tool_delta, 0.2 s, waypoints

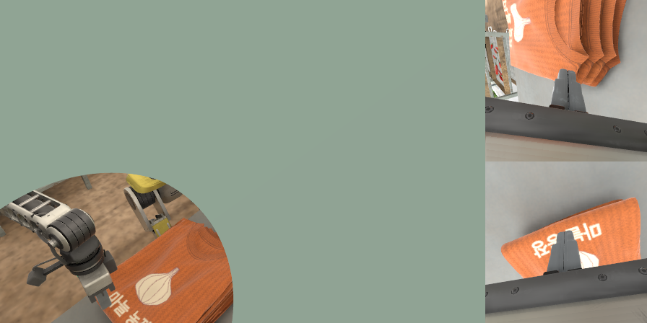R -347 598 386, -3 100 -5, -66 2 75, 0. L -33 619 591, -62 67 -41, 56 74 37, 0. Base. Camera 750, -4 56 83, 100 8 0

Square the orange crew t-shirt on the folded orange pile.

R526488507499495488504 L501501498500500500505 B500500500
